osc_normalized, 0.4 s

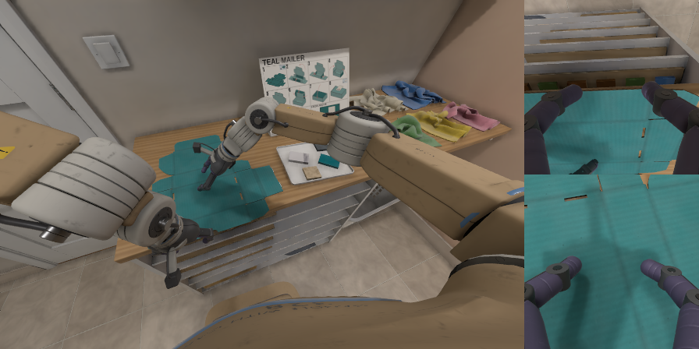R 507 61 36, 20 62 -76, 97 -24 7, 55, tips 0 -37 146, 0 35 147. L 292 103 46, 18 2 -98, -6 100 0, 56, tips 0 37 146, 0 -36 146. Base. Camera 99 -24 481, 63 -18 -76, -28 -96 0

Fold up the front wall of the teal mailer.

[-0.014, 0.092, -0.016, 0.039, 0.060, -0.091, 0.12, 0.000, 0.000, 0.000, 0.000, 0.000, 0.000, 0.003, 0.010, -0.002, 0.000, 0.000, 0.000, 0.11, 0.000, 0.000, 0.000, 0.000, 0.000, 0.000, 0.000, 0.000, 0.000]
